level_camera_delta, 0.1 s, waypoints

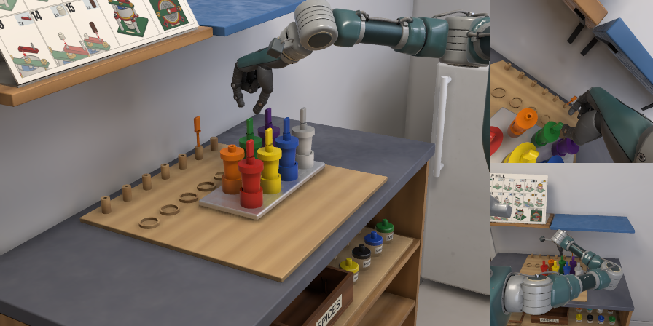R -2 430 1345, -15 98 14, -82 -20 54, 11, tips 15 28 124, 16 65 125, 6 43 74, -10 40 66, -21 40 59. Base. Camera 613, -1 38 92, 100 2 0

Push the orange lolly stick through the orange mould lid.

R499489505502499504499t500500500i500499500m500500500r500500500l500499501
